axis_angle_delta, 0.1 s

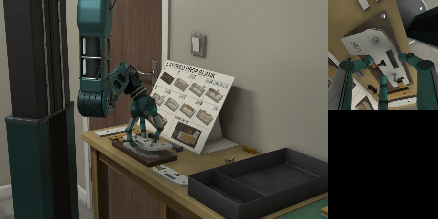R 144 225 57, 3 5 -100, -100 9 -2, 61, tips 0 -34 153, 42 24 153, -29 17 153. Base. Camera 640 -1246 607, -27 92 -27, 96 28 1

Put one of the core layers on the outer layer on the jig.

position: 0.0 0.0 -1.5; rotation: -0.29 0.96 0.00 0.5; gripper: 4.6; thumb: 0.0 0.2 -0.1; index: -1.4 -0.8 -0.3; middle: 0.4 -0.2 -0.1
base: 0.0 0.0 0.0
